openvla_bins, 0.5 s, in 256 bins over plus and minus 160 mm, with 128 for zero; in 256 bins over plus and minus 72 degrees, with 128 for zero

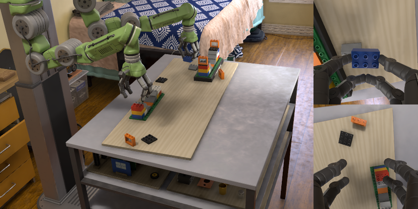R -82 -40 1631, 7 87 48, -87 -18 46, 66, tips 19 -41 147, 18 41 147, -18 40 146, -18 -41 146. L 182 -265 2224, 8 87 48, -78 -24 57, 40, tips 19 27 146, 18 -29 146, -18 -4 139, -18 5 139. Base. Camera 923, -7 -87 -48

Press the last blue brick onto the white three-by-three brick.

128 128 128 128 128 128 133 128 128 128 128 128 128 128 128 128 128 128 128 70 168 43 127 118 121 52 128 128 128 128 128 128 128 128 128 128 128 128 128 128 128
